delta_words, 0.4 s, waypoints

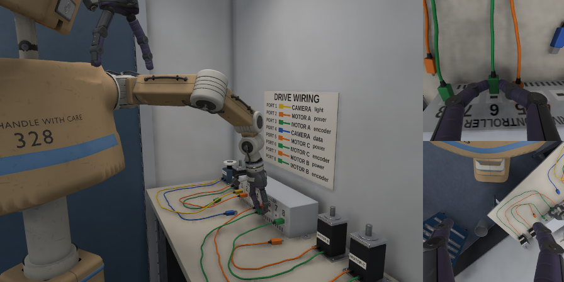R -171 -51 616, 5 100 -3, 46 0 89, 126, tips 0 -74 146, 0 74 147. L 159 420 961, 14 99 7, -36 -1 93, 10, tips 0 14 145, 0 -12 146. Base. Camera 1329, 0 18 98, 100 2 0

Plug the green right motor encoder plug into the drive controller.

R near 1 L right 1 down 2 tipnear 1 close 10t500481491i500529484 B500500500
